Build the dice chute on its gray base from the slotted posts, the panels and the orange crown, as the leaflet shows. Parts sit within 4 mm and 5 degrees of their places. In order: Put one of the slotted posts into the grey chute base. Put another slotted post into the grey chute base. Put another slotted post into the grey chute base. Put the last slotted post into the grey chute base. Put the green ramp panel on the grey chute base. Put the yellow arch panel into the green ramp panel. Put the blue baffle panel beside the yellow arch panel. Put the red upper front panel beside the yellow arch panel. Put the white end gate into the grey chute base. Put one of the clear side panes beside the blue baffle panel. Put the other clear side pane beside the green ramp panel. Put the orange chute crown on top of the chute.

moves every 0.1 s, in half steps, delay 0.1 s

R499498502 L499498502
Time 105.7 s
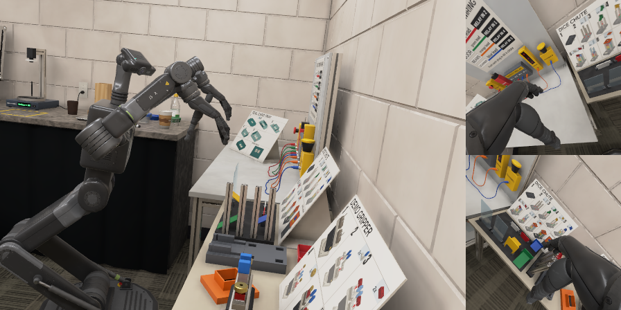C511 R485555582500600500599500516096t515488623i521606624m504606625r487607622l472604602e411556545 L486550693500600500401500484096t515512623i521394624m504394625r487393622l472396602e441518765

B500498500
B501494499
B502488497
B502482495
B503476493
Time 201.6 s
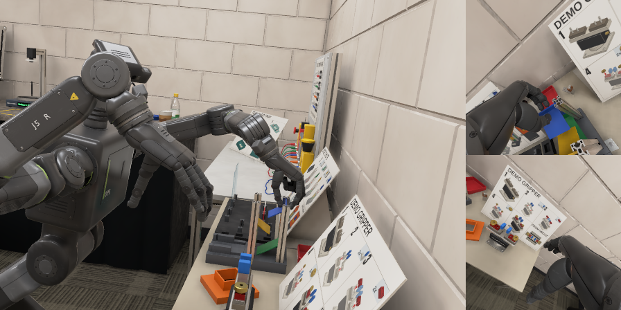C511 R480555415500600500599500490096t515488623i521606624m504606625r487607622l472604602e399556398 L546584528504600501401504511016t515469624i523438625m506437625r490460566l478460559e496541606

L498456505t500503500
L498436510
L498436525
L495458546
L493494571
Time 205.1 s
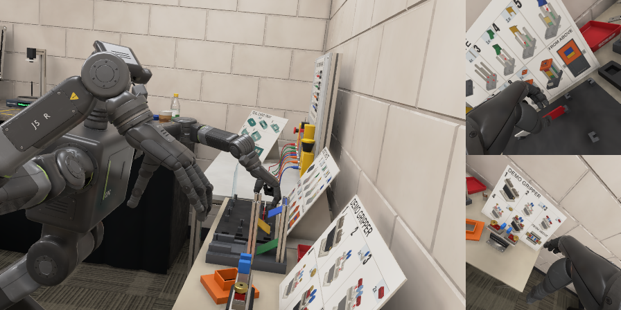C511 R480555415500600500599500490096t515488623i521606624m504606625r487607622l472604602e399556398 L541612604500600500401500512020t515471624i523436625m506436625r490460566l479460560e459562662

L499514502
L499528502
L501536503t500497500i500501500m500502500
L501540503499502502500t500496500i500503500m500504500
L502536501
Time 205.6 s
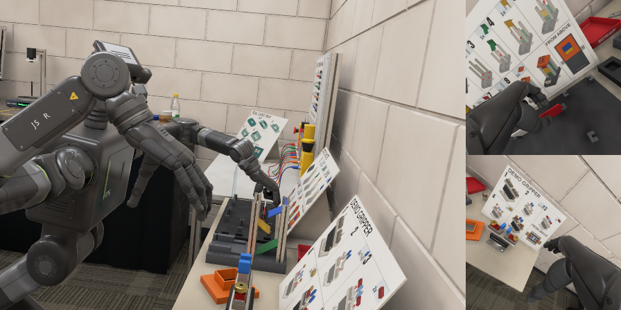C511 R480555415500600500599500490096t515488623i521606624m504606625r487607622l472604602e399556398 L541618604500600500401500512018t515469624i523437625m506437625r490460566l479460560e460564662

L500526500t501496499i500501500m500501499
L500518500t500499500i500501500m500501500
Lt500498499m500501500
Lt500495498i500502499m500503499r500500498l500500498
Lt500501500i500501500m500500501r499500500l500501500
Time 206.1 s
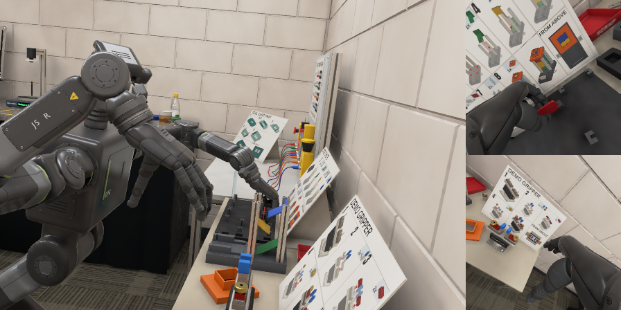C511 R480555415500600500599500490096t515488623i521606624m504606625r487607622l472604602e399556398 L541623604499600500401499512011t515465624i523439625m506440625r490460566l479460560e460565662

Lt500501501i500503501m500504501r500500501
Lt500504501r500500501l500500501
Li500504500m500506500
Li500506499m500506499
Li500506500
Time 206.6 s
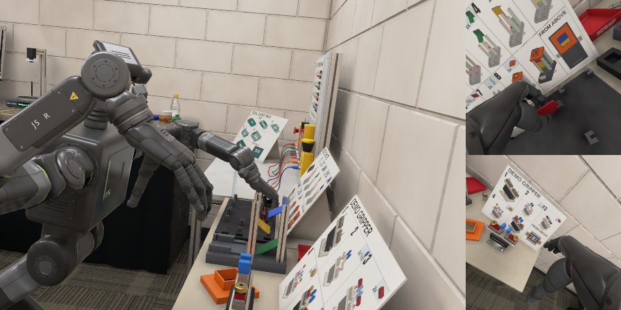C511 R480555415500600500599500490096t515488623i521606624m504606625r487607622l472604602e399556398 L541623604499600500401499512008t515468624i523444625m506446626r490460566l478461560e460565662

Lm500503500
Lt500498500i500500499m500501500
Lt501493499i500501499m500502499r500500498l500500499
Lt501489497i499502498m500504497r500500497l501500497
Lt501490497i499503499m500505497r500500497
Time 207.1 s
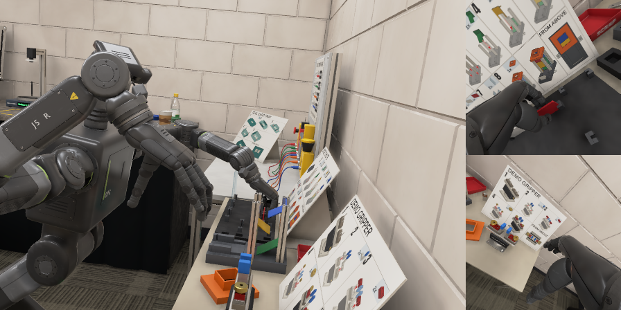C511 R480555415500600500599500490096t515488623i521606624m504606625r487607622l472604602e399556398 L541623604499600500401500512001t515465624i523448625m506449625r490460565l478461559e460565662

Lt500491497i499504498m499506497r500500497l501499497
Lr500500497
Lr500500497l500500498
Lr500500497l500500498
Ll500500498
